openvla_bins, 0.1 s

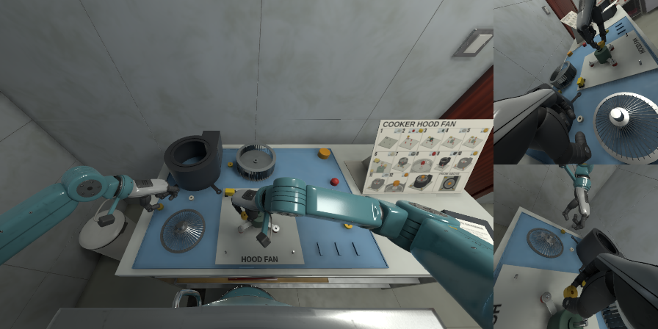R -6 156 513, 0 66 75, -78 -46 42, 10, tips 15 29 124, 16 63 125, 7 45 62. L -274 130 553, 0 66 75, -78 47 -41, 16, tips 17 -25 107, 17 -69 108, 6 -44 74. Base. Head 0 49. Camera 1405, 0 -66 -75

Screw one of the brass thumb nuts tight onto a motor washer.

125 137 136 128 128 128 0 128 128 128 128 128 128 128 128 128 128 128 128 128 128 128 43 128 128 128 128 128 128 128 128 128 128 128 128 128 128
